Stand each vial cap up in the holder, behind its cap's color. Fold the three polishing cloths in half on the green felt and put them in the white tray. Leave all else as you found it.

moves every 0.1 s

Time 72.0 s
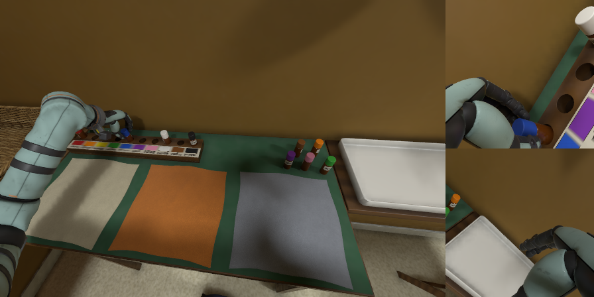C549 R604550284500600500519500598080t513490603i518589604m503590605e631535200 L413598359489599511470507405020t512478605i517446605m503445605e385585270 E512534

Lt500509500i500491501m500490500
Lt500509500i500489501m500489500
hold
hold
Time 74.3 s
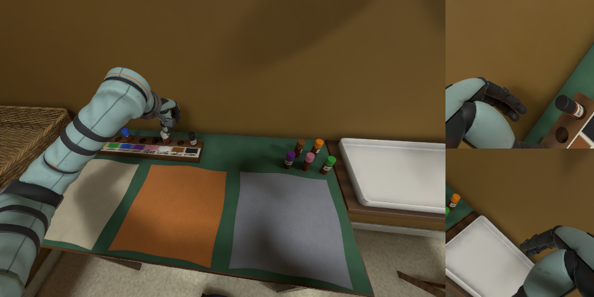C549 R604550284500600500519500598080t513490603i518589604m503590605e631535200 L461584349492599507475505403040t512487605i517434606m503434605e399576291 E512534

L549498489498499497500e533499522
L548499489499498498500e535498521
L548498488499498498500e537497519
L549498488498498497500e539497517
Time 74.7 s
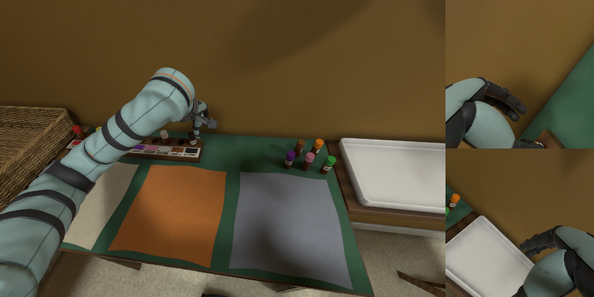C549 R604550284500600500519500598080t513490603i518589604m503590605e631535200 L482584344495600505478503402040t512487605i517434606m503434605e414575300 E512534

L549498488e541497515
L548498488499499498500e541496512
L548498488499498498500e542496509
L548498488499498497500
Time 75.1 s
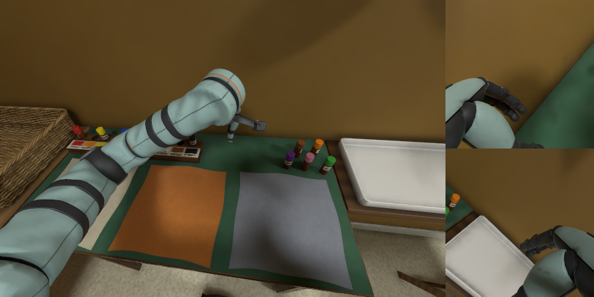C549 R604550284500600500519500598080t513490603i518589604m503590605e631535200 L504584340497600502481502402041t512487605i517434606m503434605e432573306 E512534

L548498488498498497500
L548498488
L548499488499499498500
L548499488
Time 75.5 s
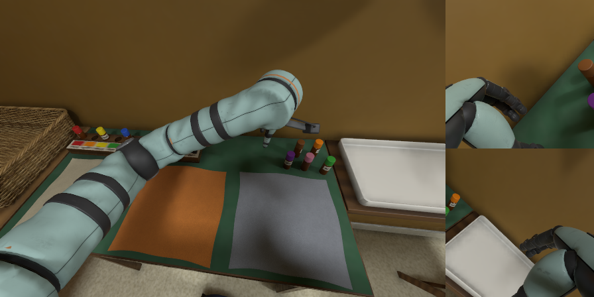C549 R604550284500600500519500598080t513490603i518589604m503590605e631535200 L526584335499600500484500401041t512487605i517434606m503434605e451569307 E512534

L547501488
L543507489
L529518492e521497494
L514528496e506504497
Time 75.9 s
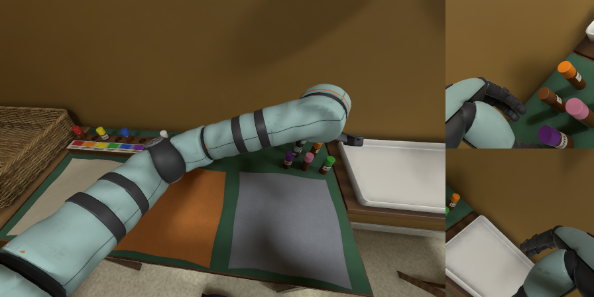C549 R604550284500600500519500598080t513490603i518589604m503590605e630535200 L542590331499600500484500401041t512487605i517434606m503434605e466566304 E512534

L503528499
L499522500
L498514499500500499500
L499507499
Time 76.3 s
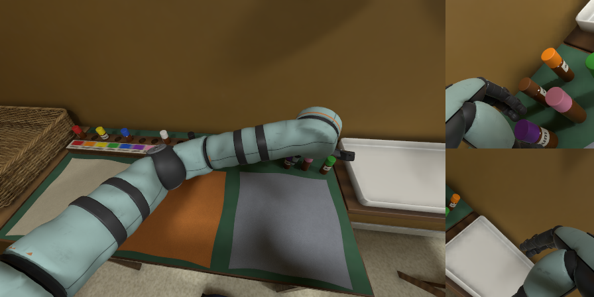C549 R604550283500600500519500598080t513490603i518589604m503590605e631535200 L543599331500600500484500401041t512487605i517434606m503434605e466570302 E512534

L499502499
hold
hold
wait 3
L497498499
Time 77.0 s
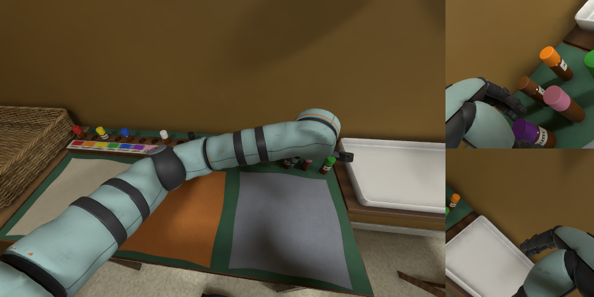C549 R604550284500600500519500598080t513490603i518589604m503590605e631535200 L543599331500600500484500401041t512487605i517434606m503434605e466571302 E512534

hold
hold
hold
Lt500494500i501506500m500505500
hold
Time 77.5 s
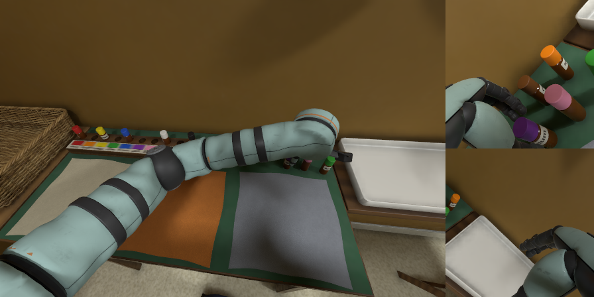C549 R604550284500600500519500598080t513490603i518589604m503590605e631535200 L543599331500600500484500401039t512487605i517435606m503435605e465571302 E512534

Lt500494500i500507500m500505500
Lt500495500i500507500m500505500
Lt500495500i500507500m500505500
Lt500496500i500507500m500505500
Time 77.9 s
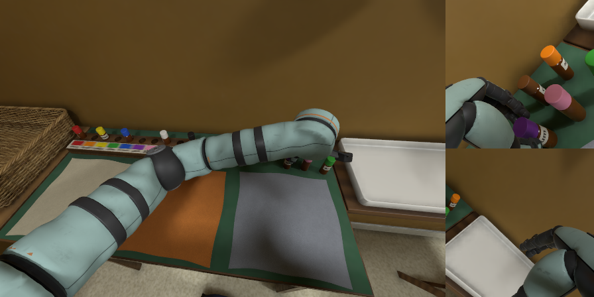C549 R604550284500600500519500598080t513490603i518589604m503590605e631535200 L543599331500600500484500401024t512480605i518445606m503442605e465571303 E512534

Lt500495500i500507500m500505500
Lt500495500i500507499m500505500
Lt500500499i500502499m500505500
Lt500501500m500505500
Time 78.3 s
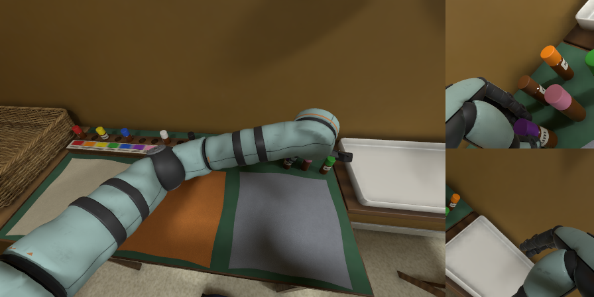C549 R604550284500600500519500598080t513490603i518589604m503590605e631535200 L543599331500600500484500401017t512478605i518449606m503447606e465571303 E512534

Lm500506499
Lt501493499i499505499m500501499
Lt501485497i499508498m501501499
Lt501484496i499509498
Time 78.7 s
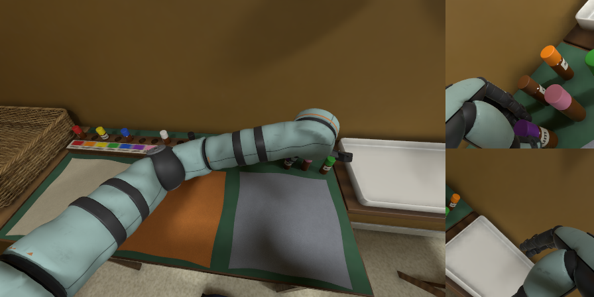C549 R604550284500600500519500598080t513490603i518589604m503590605e631535200 L543599331500600500484500401016t512478605i518450606m503449605e465571303 E512534

Li500509497m500503498
Li500510496m500505498
hold
hold
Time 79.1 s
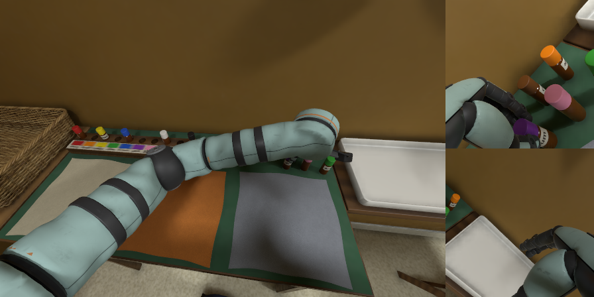C549 R604550284500600500519500598080t513490603i518589604m503590605e631535200 L543599331500600500484500401015t512477605i518450605m503449605e465571302 E512534

L499492500
L499484500
L499477499
L498471498t502486496
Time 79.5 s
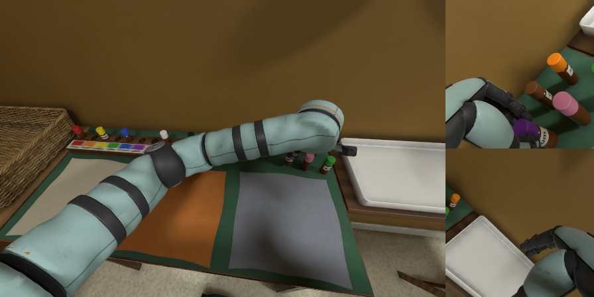C549 R604550283500600500519500598080t513490603i518589604m503590605e631535200 L543594331500600500484500401015t512477605i519450605m503449605e466568303 E512534

L495463499t502485496i499510497
L489459501
L476465505
L463475508500499500500t502483495i498512496m500505498
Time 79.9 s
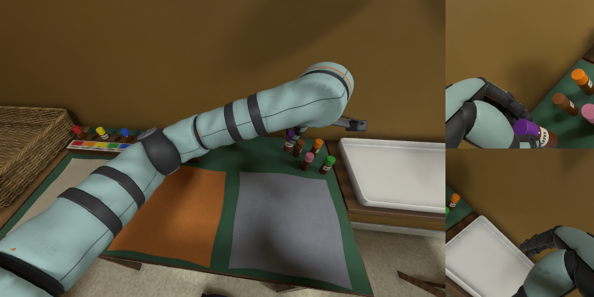C549 R604550284500600500519500598080t513490603i518589604m503590605e630535200 L538579332500600500484500401015t512477605i519450606m503449605e463561306 E512534

L454486510t502482494i498512495
L451495510
L450499510
L451499510
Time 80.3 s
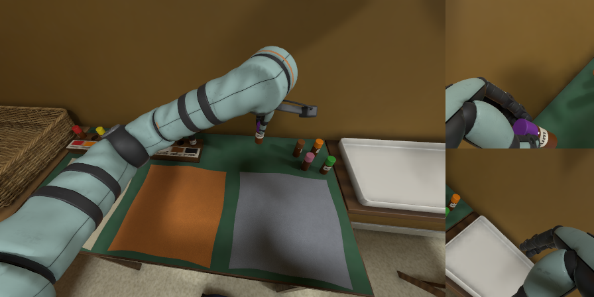C549 R604550283500600500519500598080t513490603i518589604m503590605e631535200 L518575337501600500484501401014t512476604i517450606m503449605e445562309 E512534

L451499511500499501500
L450499511e460509494
L450499511e462511492
L450500511e462509490
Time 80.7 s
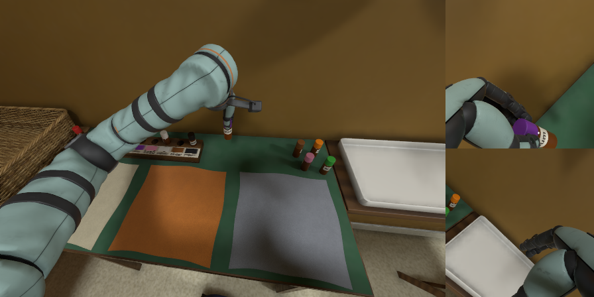C549 R604550284500600500519500598080t513490603i518589604m503590605e631536200 L497575342501600501485501401014t512476604i517450606m503449605e427565307 E512534

L450500511499499501500e463508488
L451499511e465507486
L451499510500499500500e467507484
L451499510e469507483
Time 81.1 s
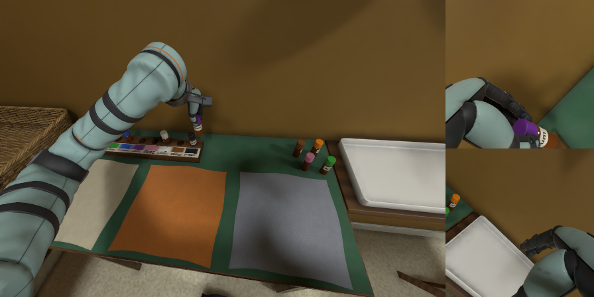C549 R604550284500600500519500598080t513490603i518589604m503590605e631536200 L475576347501600500486500401014t512476604i517450606m503449605e411568301 E512534

L451499510e472506483
L451499511500499501500e474506483
L451499511e477505483
L452498510e479504483
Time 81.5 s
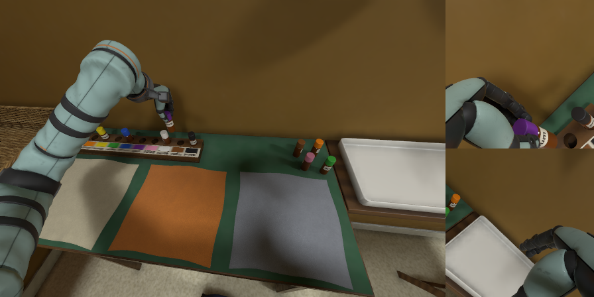C549 R604550284500600500519500598080t513490603i518589604m503590605e631536200 L454576352500600500487500401014t512476604i517450606m503449605e398571293 E512534

L452498510e481504483
L452500510e484504484
L453504510e487507485
L456510509e491510486
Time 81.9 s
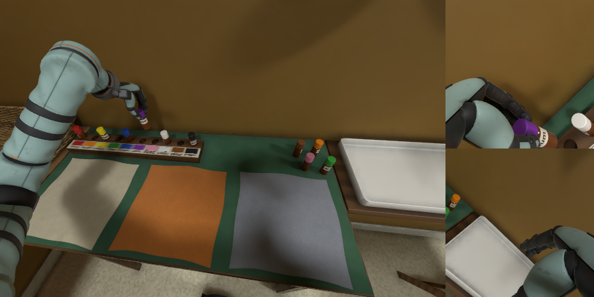C549 R604550284500600500519500598080t513490603i518589604m503590605e631536200 L433576357501600500487500401014t512476604i517450606m503449605e391573285 E512534

L470521506e496516487
L484528503e501520489
L494527501
L499521499
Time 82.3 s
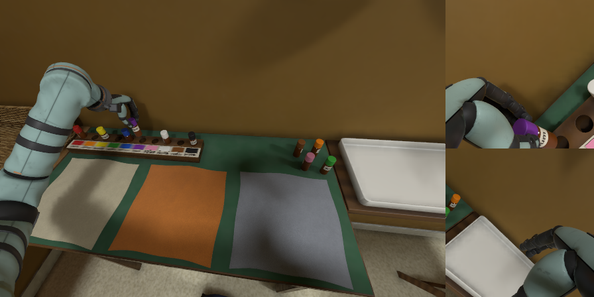C549 R604550284500600500519500598080t513490603i518589604m503590605e631535200 L424587359500600500487500401014t512476604i517450606m503449605e390580280 E512534

L500514498
L500507499500499500500
Lt501483495i500514495
hold
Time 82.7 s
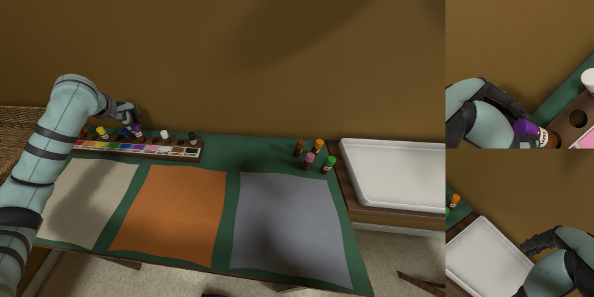C549 R604550284500600500519500598080t513490603i518589604m503590605e631535200 L424592359500600500488500401014t512476604i518450606m503449605e390583278 E512534

L500499499
hold
hold
hold
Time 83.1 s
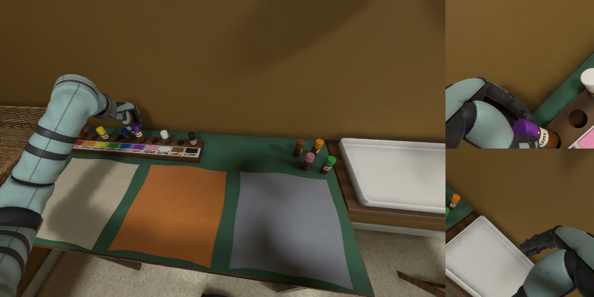C549 R604550284500600500519500598080t513490603i518589604m503590605e631535200 L424592359500600500488500401014t511476604i520451606m503449605e390583278 E512534

L501498499
Lt504483495i497512495m501506498
hold
hold
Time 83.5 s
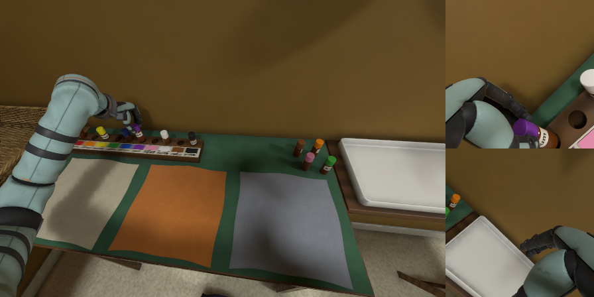C549 R604550284500600500519500598080t513490603i518589604m503590605e631535200 L424592359500600500488500401014t511477605i518451606m503449606e390583278 E512534

L500499499
L499501499
L499502499
L500503499
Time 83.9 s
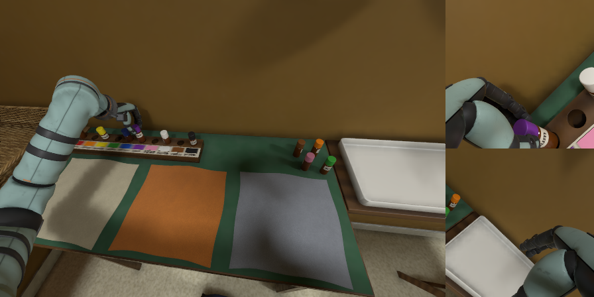C549 R604550284500600500519500598080t513490603i518589604m503590605e631535200 L424593359500600500488500401014t512477605i517451606m503449605e390583278 E512534

L500504499
L499504499
L499504499
L500504499
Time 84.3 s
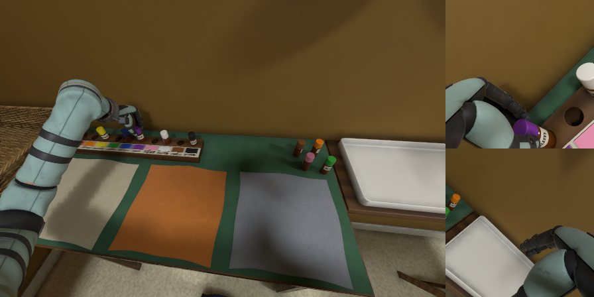C549 R604550284500600500519500598080t513490603i518589604m503590605e631535200 L424595359500600500488500401014t512477605i517451606m503449605e390584277 E512534

L500504499
L500503499
L500503499
L500504499
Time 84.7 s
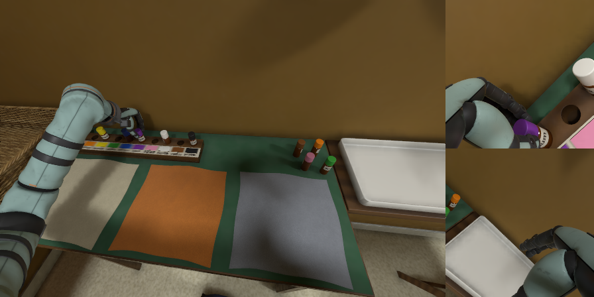C549 R604550284500600500519500598080t513490603i518589604m503590605e631535200 L424598359500600500488500401014t512477605i517451606m503449605e391585277 E512534

L500503499
L500498499
hold
L499499500
